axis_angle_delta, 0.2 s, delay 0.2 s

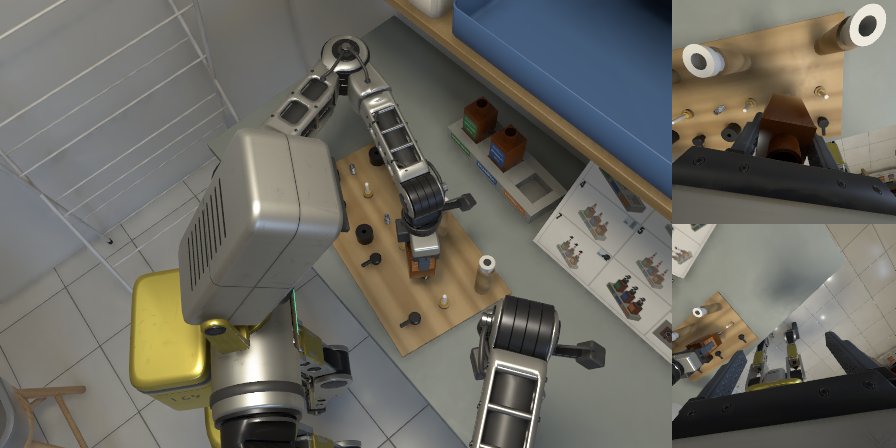R 379 -138 1209, 0 0 -100, 0 -100 0, 110. L 329 177 971, -1 1 -100, -3 -100 -1, 53. Base. Camera 242 -325 2049, -6 48 -88, 98 -12 -13

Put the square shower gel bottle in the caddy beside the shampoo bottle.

right position: 0.0 0.0 0.0
left position: 11.1 3.9 1.0; rotation: 0.04 -0.12 -0.99 26.6; gripper: 3.9
